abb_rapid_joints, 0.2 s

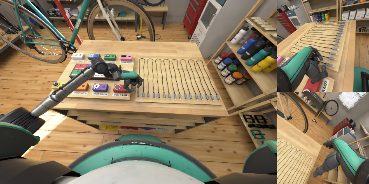R joints 118 52 -74 80 -100 92 -154, 572 -300 430, 0 0 -100, 100 0 0, 96, tips 15 -12 123, 21 106 124, 4 106 125, -13 107 122, -28 104 102. L joints 32 42 -41 118 67 -66 8, 390 34 44, -28 -25 -93, -67 74 0, 10, tips 17 -29 106, 18 -65 108, 6 -44 74, -10 -40 66, -21 -39 60. Torso joints 255. Base. Head 3 53. Camera 121 4 472, 51 3 -86, 5 -100 -1
T_ROB_R: MoveAbsJ [118.3,52.1,-74.2,79.8,-99.7,92.2,-153.9], vmax, fine, tool0;
T_ROB_R: g_MoveTo 96.0;
T_ROB_R: Set_thumb [14.9,-12.0,123.1];
T_ROB_R: Set_index [21.1,105.6,124.2];
T_ROB_R: Set_middle [3.9,106.3,125.3];
T_ROB_R: Set_ring [-12.6,106.7,121.6];
T_ROB_R: Set_little [-28.2,104.3,102.2];
T_ROB_L: MoveAbsJ [31.6,41.9,-40.6,118.2,66.9,-66.3,8.2], vmax, fine, tool0;
T_ROB_L: g_MoveTo 9.8;
T_ROB_L: Set_thumb [17.5,-29.4,106.0];
T_ROB_L: Set_index [17.5,-64.5,107.8];
T_ROB_L: Set_middle [6.5,-44.0,74.4];
T_ROB_L: Set_ring [-9.9,-40.1,66.2];
T_ROB_L: Set_little [-21.4,-39.0,59.8];
Set_torso [254.7];
Set_base [0.0,0.0,0.0];
Set_head [2.9,52.7];

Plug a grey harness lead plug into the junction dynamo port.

T_ROB_L: MoveAbsJ [30.1,41.1,-42.2,118.6,64.0,-64.8,9.1], vmax, fine, tool0;
T_ROB_L: g_MoveTo 9.7;
T_ROB_L: Set_thumb [17.4,-28.5,106.2];
T_ROB_L: Set_index [17.3,-64.6,107.8];
T_ROB_L: Set_middle [6.4,-44.0,74.5];
T_ROB_L: Set_ring [-10.0,-39.9,66.6];
T_ROB_L: Set_little [-21.1,-39.7,59.4];
